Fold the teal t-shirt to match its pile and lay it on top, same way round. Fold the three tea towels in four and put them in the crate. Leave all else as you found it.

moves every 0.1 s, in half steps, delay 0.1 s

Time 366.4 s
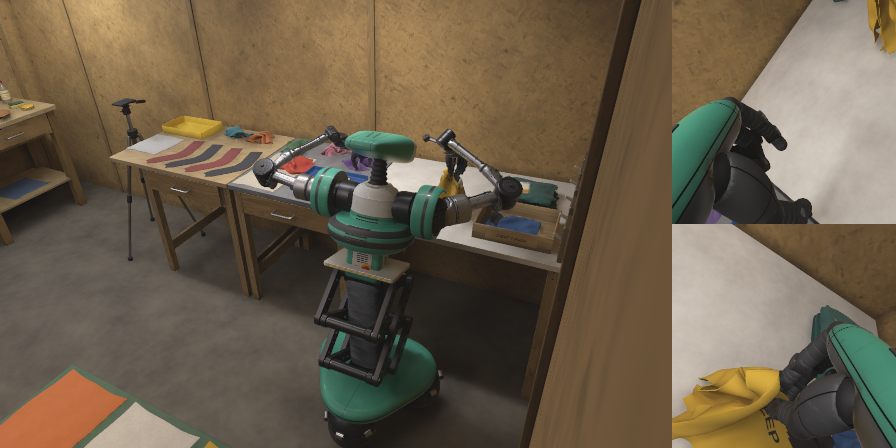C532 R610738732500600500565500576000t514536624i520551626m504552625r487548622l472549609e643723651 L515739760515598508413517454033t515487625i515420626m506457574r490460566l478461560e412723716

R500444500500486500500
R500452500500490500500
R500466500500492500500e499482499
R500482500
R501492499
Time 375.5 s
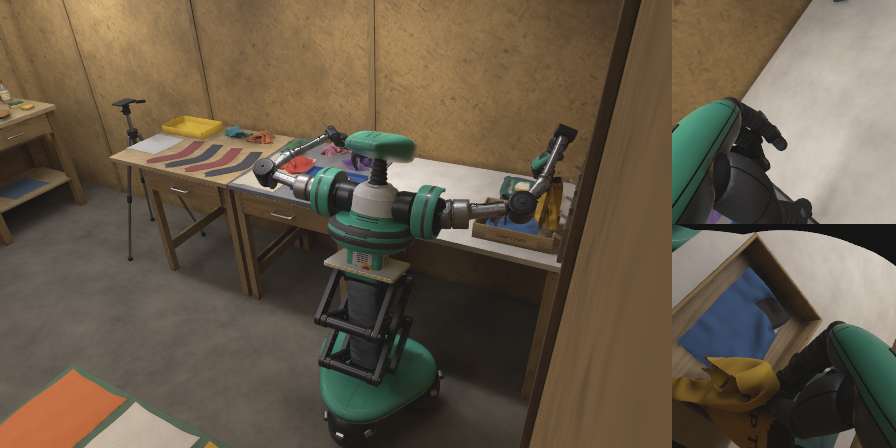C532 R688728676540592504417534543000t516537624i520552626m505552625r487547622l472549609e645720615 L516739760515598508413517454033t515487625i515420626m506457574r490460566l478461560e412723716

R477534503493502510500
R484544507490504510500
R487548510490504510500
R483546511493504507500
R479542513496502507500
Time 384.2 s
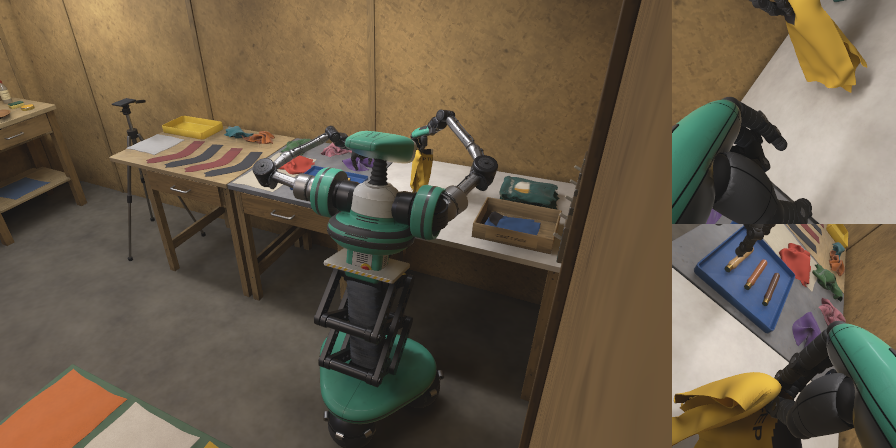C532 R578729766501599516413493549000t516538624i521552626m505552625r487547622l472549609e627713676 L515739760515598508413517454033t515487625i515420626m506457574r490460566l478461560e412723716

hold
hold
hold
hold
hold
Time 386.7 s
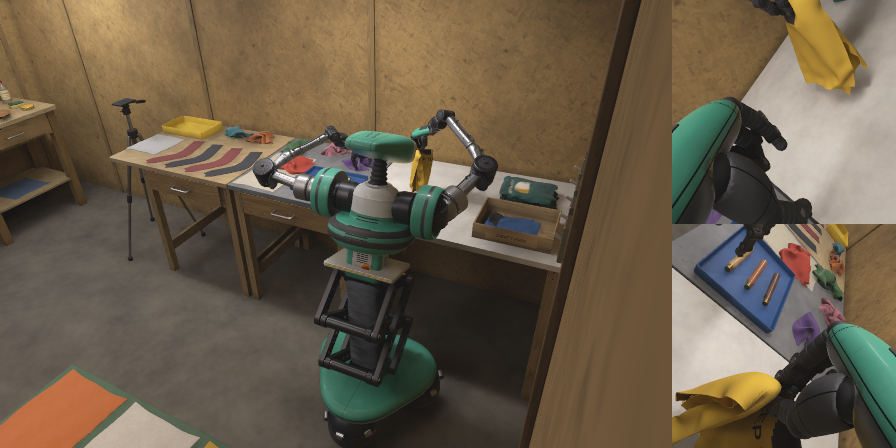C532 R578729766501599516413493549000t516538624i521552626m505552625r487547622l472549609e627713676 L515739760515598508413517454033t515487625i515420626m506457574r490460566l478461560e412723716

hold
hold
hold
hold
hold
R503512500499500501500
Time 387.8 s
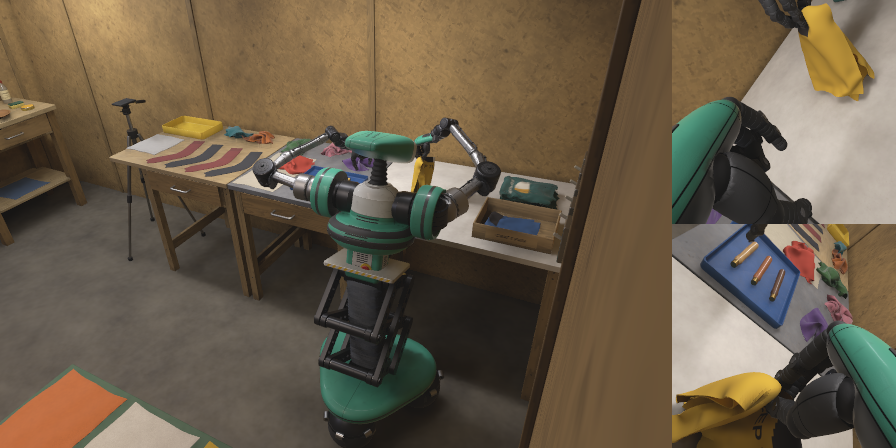C532 R582741764495599513414489549000t516538624i521552626m505552625r487547622l472549609e631720673 L516739760515598508413517454033t515487625i515420626m506457574r490460566l478461560e412723716

R537554483497498506500
R542550480499496504500
R547550476499496504500
R551548474499496504500
R554548474497498503500
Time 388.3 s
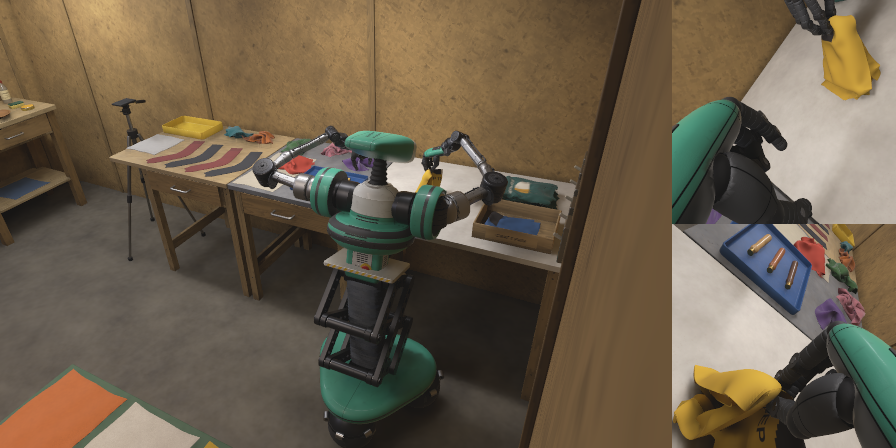C532 R592754759491599511413486547000t516538624i521552626m505552625r487547622l472549609e636728666 L516739760515598508413517454033t515487625i515420626m506457574r490460566l478461560e412723716

R551548474497498503500
R548548474497498503500
R548548474499498504500e514518472
R549548476499500504500
R549548476499500504500
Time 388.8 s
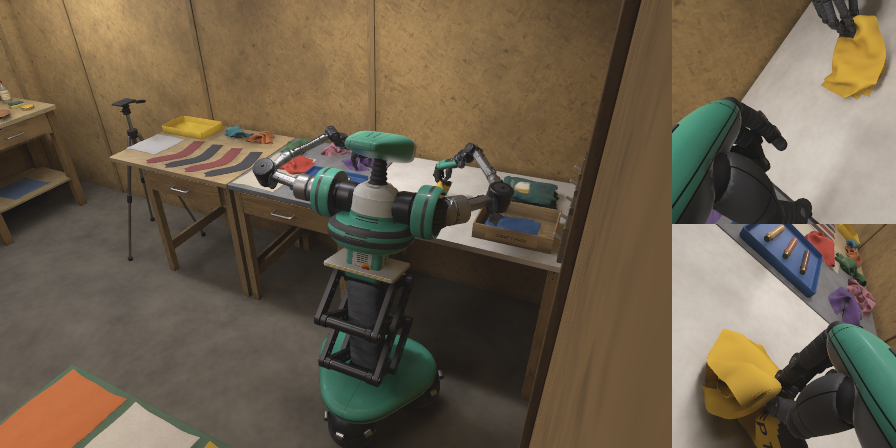C532 R605767753487599509413484546000t516538624i521552626m505552625r487547622l472549609e640734658 L515739760515598508413517454033t515487625i515420626m506457574r490460566l478461560e412723716

R548546474
R547544473497500503500
R538536479
R528526486
R516514493
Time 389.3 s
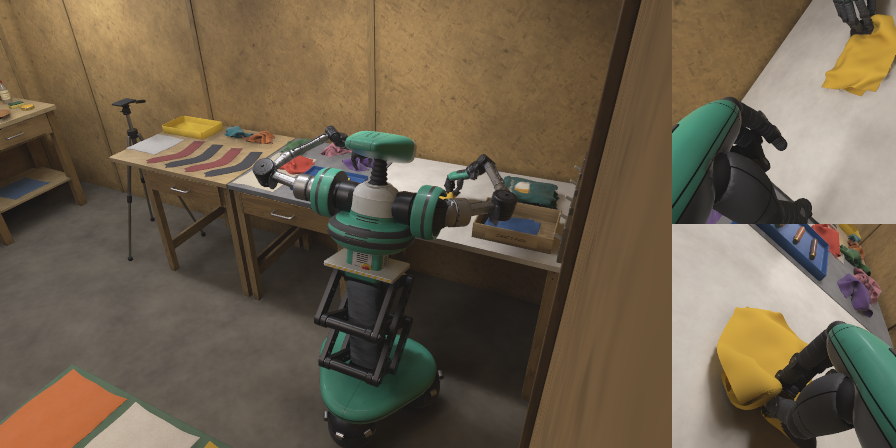C532 R615777748485599508413483546000t516538624i521552626m505552625r487547622l472549609e642738653 L516739760515598508413517454033t515487625i515420626m506457574r490460566l478461560e412723716

hold
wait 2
R499498499501500501500
L508502500t500498500i500503500
R501500499 L523508500499498501500t500493499i500507499m500500498r500500498l501499498
L542514503499496501500t500499500i500501500m500499500r500500501l501500500e554582571
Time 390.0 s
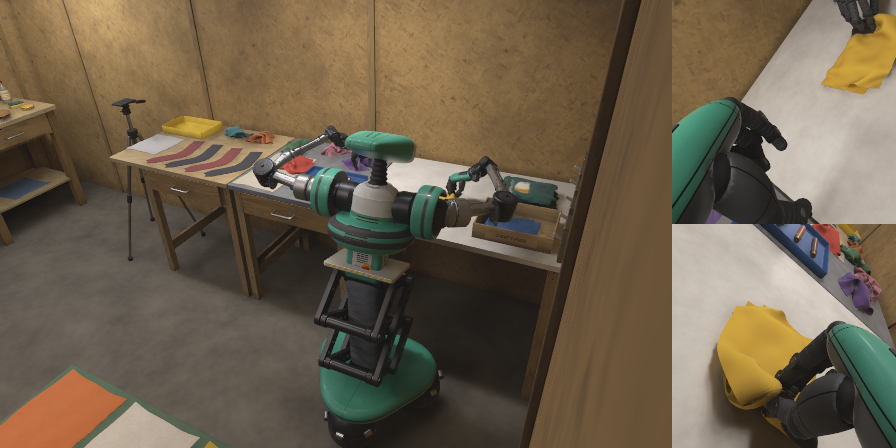C532 R616777747485598509413482546000t516538624i521552626m505552625r487547622l472549609e642739652 L517739760515599508413517454032t515486625i515421626m506457574r490460566l478461560e415728720

L562520505499496501500i500498500r500500501e575586580
L575524504500494503500m500500501r500500501e586570578
L579528503500494503500
L578528501500494503500
L576530500499494504500
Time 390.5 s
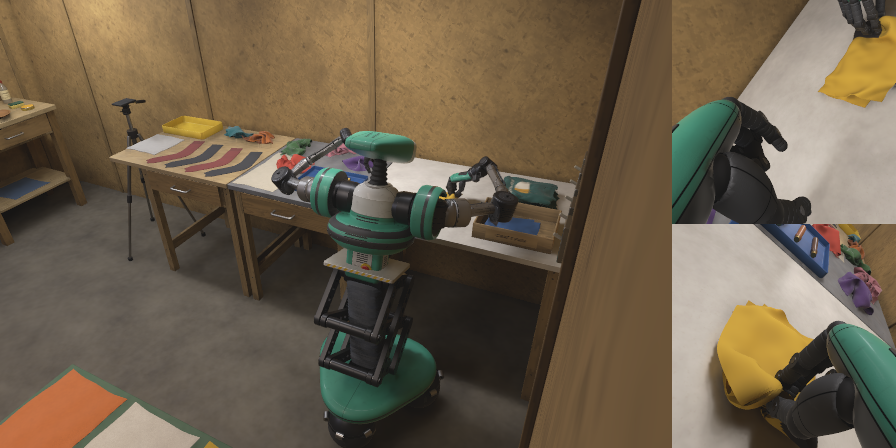C532 R616778747485598508413482546000t516538624i521552626m505552625r487547622l472549609e642739652 L533745761513599507415515450031t515485625i515421625m506456574r490460566l479461560e435744738

L574532500499494504500
L572534501500492503500
L572536501500492503500
L572536498499492504500
L571536497497494503500
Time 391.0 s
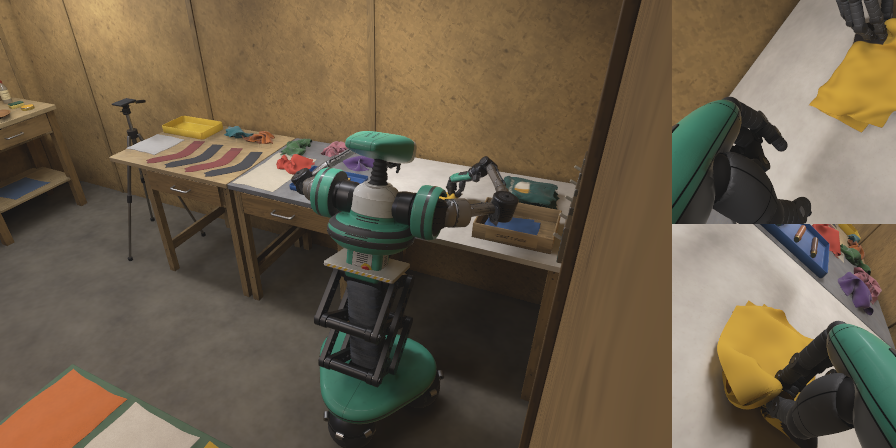C532 R616778747485598508413482546000t516538624i521552626m505552625r487547622l472549609e642739652 L552754762509599506417511445032t515485625i515421625m506456574r490460566l479461560e455750746

L569538498497494503500
L568540497499492504500
L568542497499492504500
L566544496497492503500
L565546497496492504500
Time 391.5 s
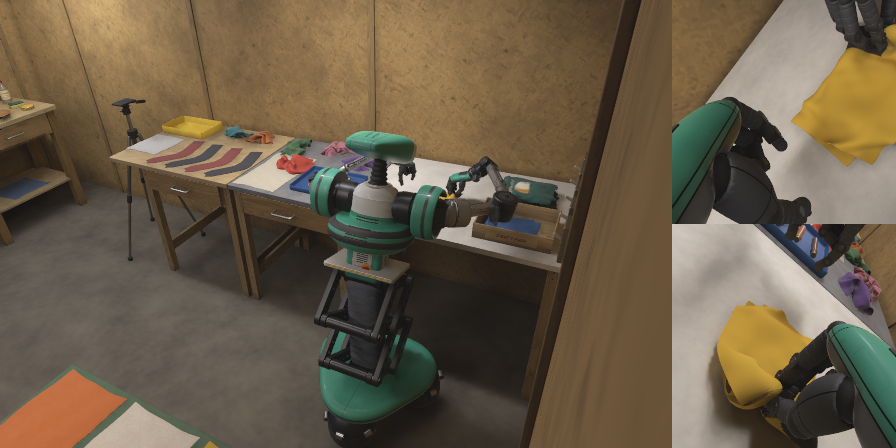C532 R616778747485598508413482546000t516538624i521552626m505552625r487547622l472549609e642739652 L570764761505600503421506439032t515485625i515421625m506456574r490460566l479461560e472754747

L558542496496492504500
L545534494497492503500
L528522497
hold
L501502499
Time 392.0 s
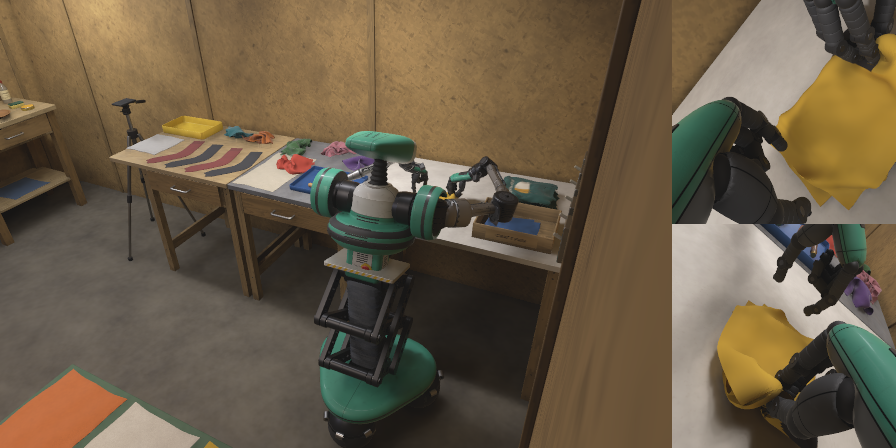C532 R616778747484598508413482546000t516538624i521552626m505552625r487547622l472549609e642739652 L581773760501600500424501435032t515485625i515421625m506456574r490460566l479461560e482756746

hold
hold
L499506499501496501500e499496501
L500514497501492501500
L500522494501486499500
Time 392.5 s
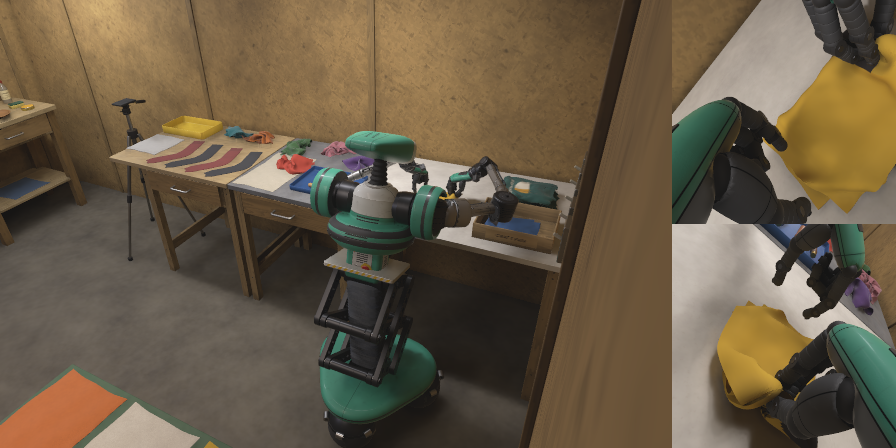C532 R616778747484598509413482546000t516538624i521552626m505552625r487547622l472549609e642739652 L581774760501600501425502434032t515485625i515421625m506456574r490460566l479461560e482756746

L500530492501482499500
L500534492501478499500
L500532492503478500500
L500526494503482500500
L500518494501488499500
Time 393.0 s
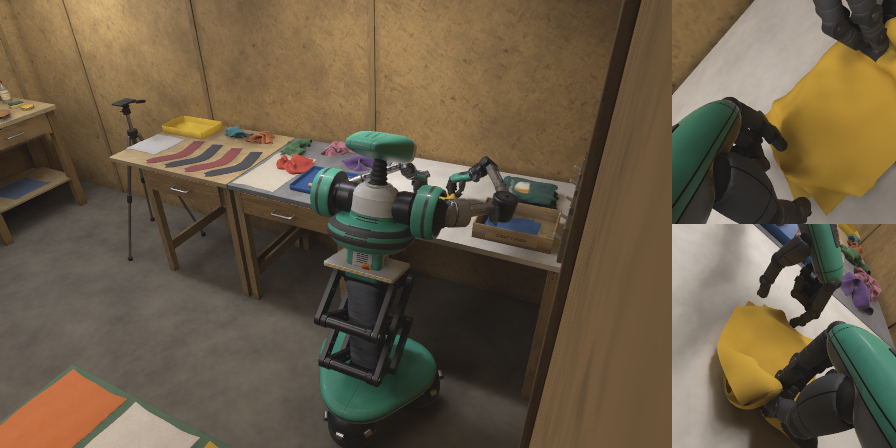C532 R616778747484598508413482546000t516538624i521552626m505552625r487547622l472549609e642739652 L581782758502600503437503422032t515485625i515421625m506456574r490460566l479461560e483760745

L500510497500494500500
hold
hold
hold
Lt500494500i500505500
hold
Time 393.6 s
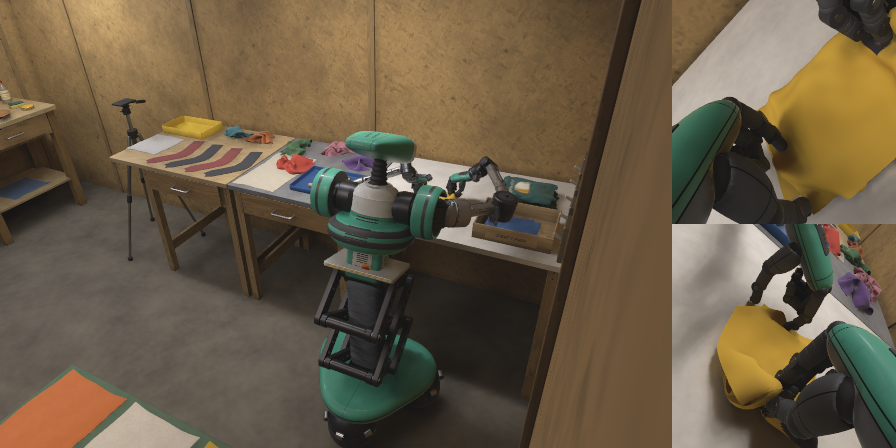C532 R616778747484598509413482546000t516538624i521552626m505552625r487547622l472549609e642739652 L581784758502600503440503420030t515485625i515422625m506456574r490460566l479461560e483761744

Lt500494500i500505500
Lt500495500i500505500
Lt500495500i500505500
Li500505500
Lt500495500i500505500
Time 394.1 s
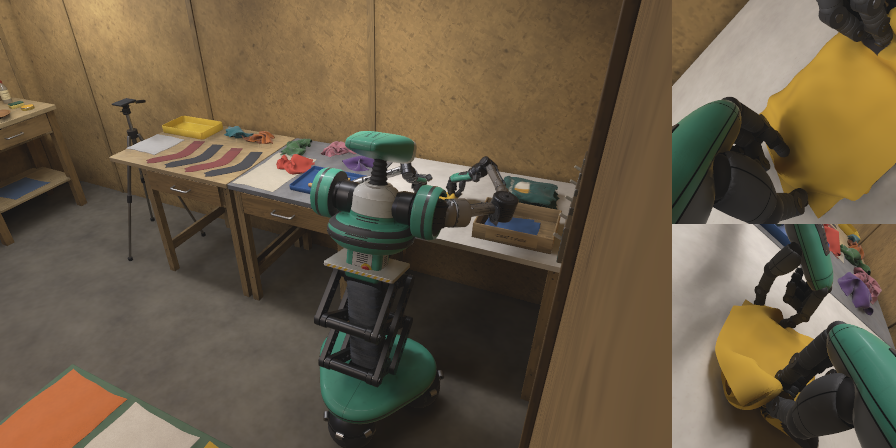C532 R616778747484598509413482546000t516538624i521552626m505552625r487547622l472549609e642739652 L581784758502600503440503420018t515476625i515430625m506457574r490460566l479461560e483761744

Lt500495500i500505500
Lt500495500i500505500
Lt500495500i500505500
Lt500495500i500505500
Lt499495500i500506500
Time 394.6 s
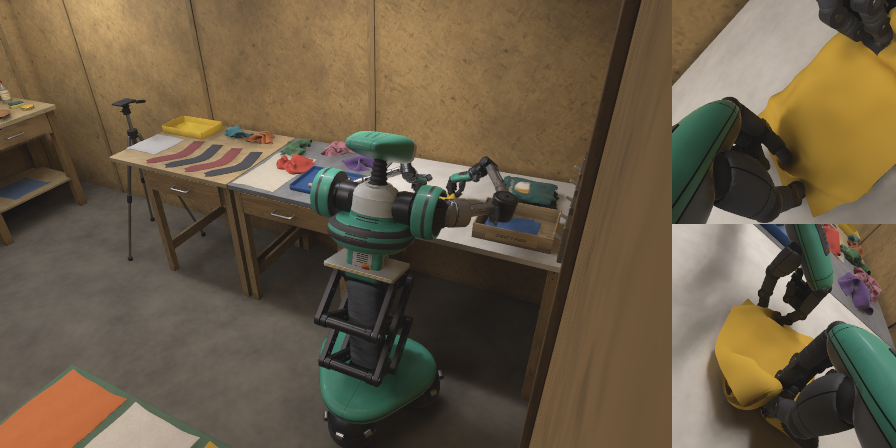C532 R616778747484598509413482546000t516538624i521552626m505552625r487547622l472549609e642739652 L581784758502600503440503420007t515469625i516437626m506457574r490460566l479461560e483761744

Lt499495500i500506500
Lt500495500i501506500
Lt500494500i501506500
Lt500494500i501506500
Lt500494499i501506499
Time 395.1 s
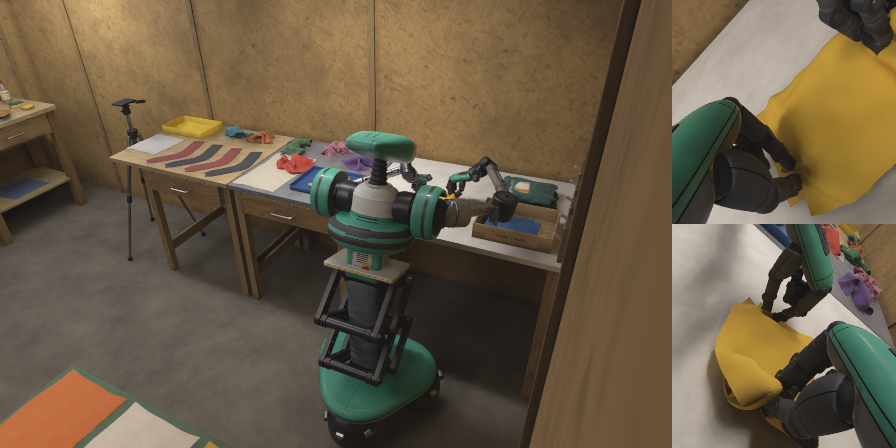C532 R616778747484598509413482546000t516538624i521552626m505552625r487547622l472549609e642739652 L581784758502600503440503420000t515462625i516445626m506457574r490460566l479461560e483761744

Lt500493500i501506499
Lt500493499i501507498
Lt500493499
Lt500491497i501510497
Lt502480492i504521492m500500497r500500498l500500498
Lt504469485i506531485r500500497l500500497
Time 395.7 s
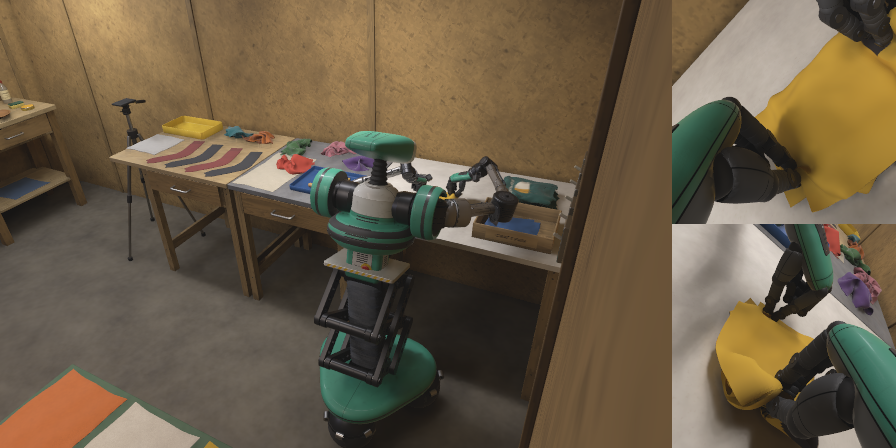C532 R616778747484598509413482546000t516538624i521552626m505552625r487547622l472549609e642739652 L581784758502600503440503420000t515460626i516446626m506457574r490460566l479461560e483761744

Lt504465482i507533482m500500497l501500497
Lt504466483m500500497r500500497l501499497
Lm500500497r500500497
Lm500500497l500500498
Lm500500497r500500497l500500498
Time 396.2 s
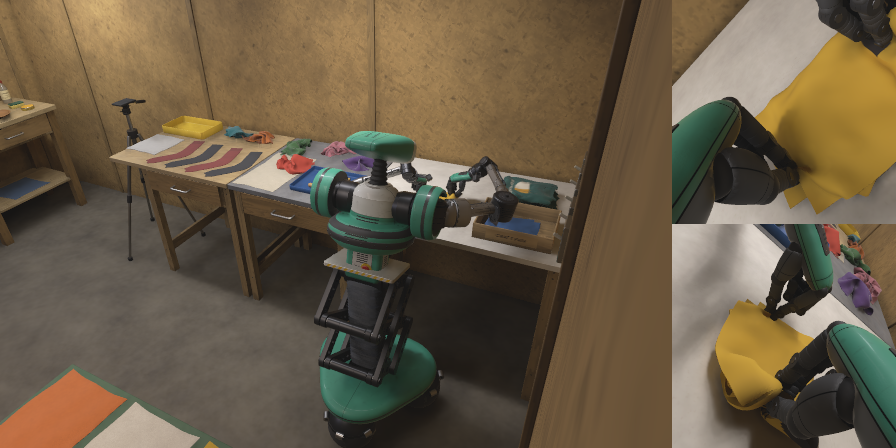C532 R616778747484598509413482546000t516538624i521552626m505552625r487547622l472549609e642739652 L581784758502600503440503420000t515458625i517448626m506456569r490460561l479460555e483761744

Lm500500497l500500498
Lm500500497r500499497l500499498
Lm500500497l500499498
hold
Lm500499498r500499498l500499499
Ll500499499
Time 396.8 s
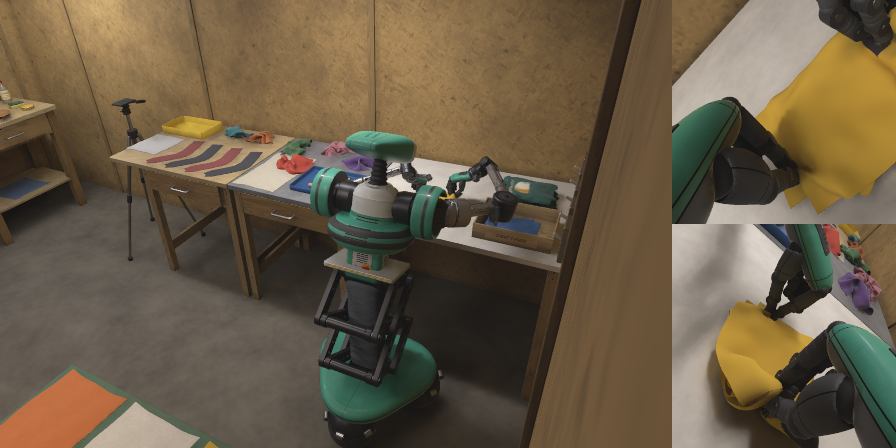C532 R616778747484598509413482546000t516538624i521552626m505552625r487547622l472549609e642739652 L581784758502600503440503420000t515458625i517448626m506456563r490459557l478459551e483761744

Lm500499499r499499499
Lr499498499
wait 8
R499484499499498499500 L499486499
R499466499497498497500e500478506 L497470500500502500500
R500446500497500494500 L497450500500506500500
R500434500496500493500 L497438500500508500500
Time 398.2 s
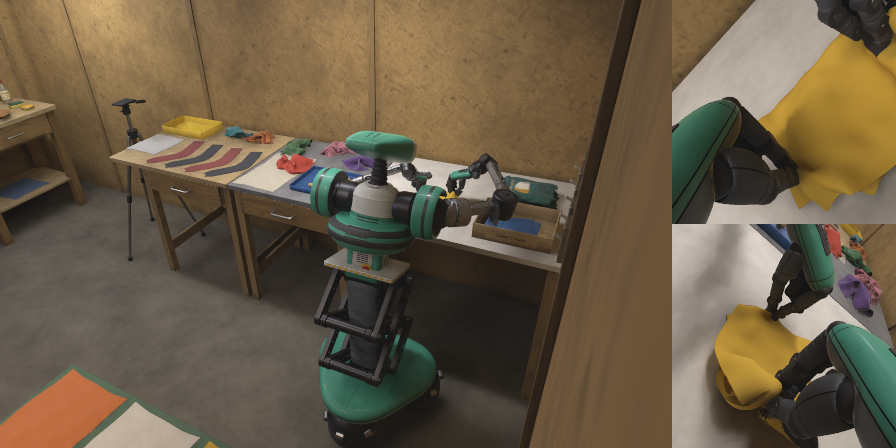C532 R617772747486599507412485546000t516538624i521552626m505552625r487547622l472549609e642735653 L581778758502600503439503421000t514458625i517448626m506455563r490457556l478458551e484759745

R500426500496498493500 L499432501500508500500
R501424499496498493500 L499432501500508500500
R503424497496500493500 L500432500500508500500e510466513
R503424497494500492500e494460514 L501432499500510500500e510464513
R503424497494500492500e492458517 L500432500500510500500
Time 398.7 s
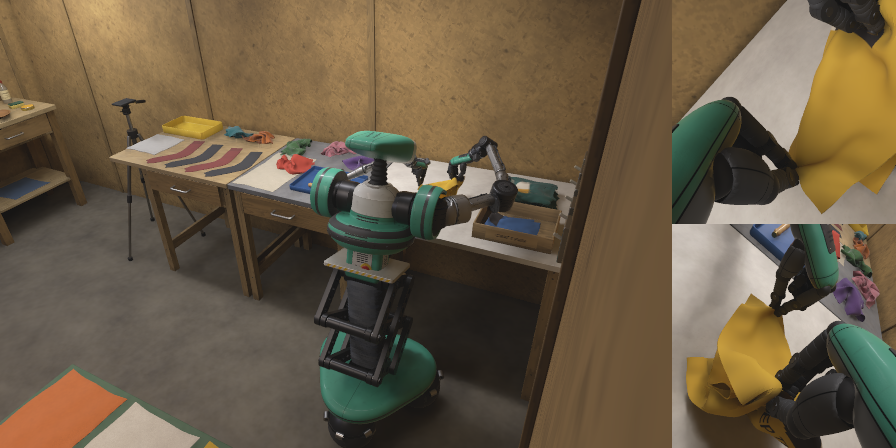C532 R617753747493600503411492546000t516538624i521552626m505552625r487547622l472549609e641727657 L581761758502600503433504426000t514458625i517448626m506455563r490457556l478458551e486751748

R503426497496500493500e490460516 L500432500500510500500
R504426496497498494500e489462517 L501432499500508500500
R507428496497498494500 L503436497500508500500
R506440497497500494500 L503448497500508500500
R504458499497500494500 L501462499
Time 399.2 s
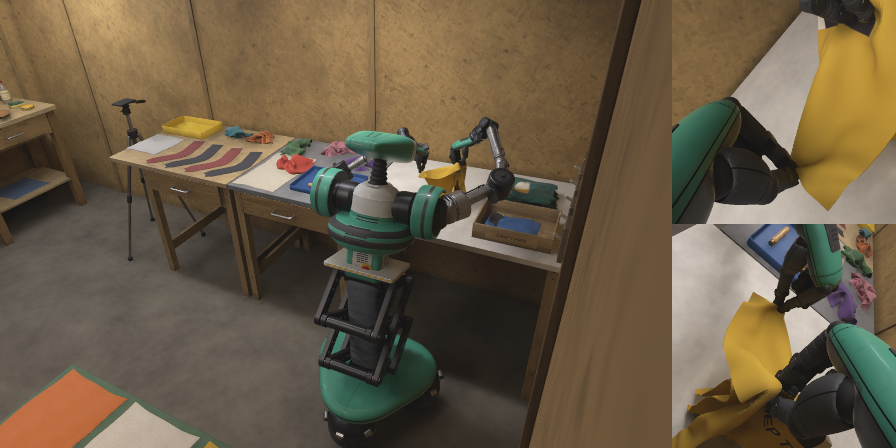C532 R619735746499600500411499546000t516538624i521552626m505552625r487547622l472549609e638718661 L581745758503600503427504431000t514458625i517448626m506455563r490457556l478458551e490743749

R501478499 L500480500
L500492500
hold
L500498500500502500500
R499498499
